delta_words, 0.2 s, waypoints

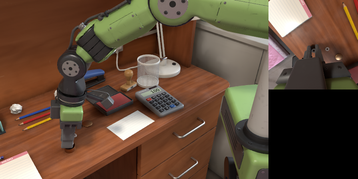R -173 491 541, -19 98 -6, -26 1 97, 16. Camera 1285, 0 53 85, 100 0 0

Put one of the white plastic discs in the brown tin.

R left 3 down 3 near 2 tipaway 0 close 2
